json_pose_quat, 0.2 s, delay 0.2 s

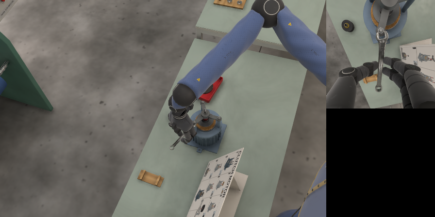R 740 60 209, -1 0 -100, -99 14 1, 8, tips 0 -16 176, 15 15 178, -15 14 178. Base. Camera 239 701 1700, 37 -40 -84, -83 -54 -11
{"arm": {"position": [0.740, 0.060, 0.209], "rotation": [0.003, 0.657, -0.754, -0.001], "gripper": 0.008, "thumb": [0.000, -0.016, 0.176], "index": [0.015, 0.015, 0.178], "middle": [-0.015, 0.014, 0.178]}, "base": [0.000, 0.000, 0.000]}

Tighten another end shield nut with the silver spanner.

{"arm": {"position": [0.743, 0.051, 0.209], "rotation": [0.003, 0.647, -0.763, -0.002], "gripper": 0.000, "thumb": [0.000, -0.003, 0.170], "index": [0.015, 0.003, 0.173], "middle": [-0.015, 0.002, 0.173]}}
